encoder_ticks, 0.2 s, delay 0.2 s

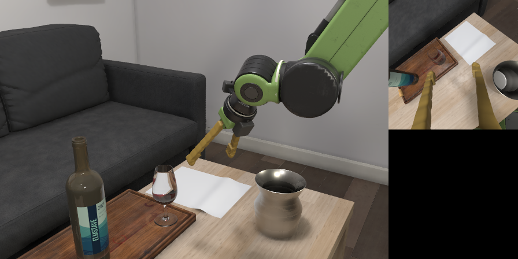R joints -56 25 149 -20 62 44, 481 507 243, 51 22 -83, 31 -95 -6, 96. Torso joints 24. Camera -314 709 632, 91 -18 -37, -20 -98 0
1414,2329,3742,1815,2752,2546,96,24

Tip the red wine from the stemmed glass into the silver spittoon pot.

1367,2398,3761,1764,2713,2525,96,24
